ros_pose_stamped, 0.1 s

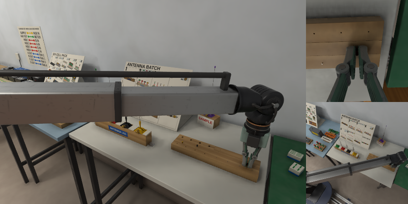R 797 679 43, 0 0 -100, 100 0 0, 4. Base. Camera 796 122 476, -51 76 -41, 83 55 -2
pose: {position: {x: 0.7965, y: 0.6792, z: 0.0432}, orientation: {x: 0.707, y: 0.707, z: -0.001, w: 0.002}}
gripper: {position: 0.0041}
base: {forward: 0.0000, left: 0.0000, turn_left: 0.000}

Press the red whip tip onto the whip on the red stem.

pose: {position: {x: 0.7965, y: 0.6791, z: 0.0431}, orientation: {x: 0.707, y: 0.707, z: -0.001, w: 0.002}}
gripper: {position: 0.0000}
base: {forward: -0.0002, left: 0.0000, turn_left: 0.000}
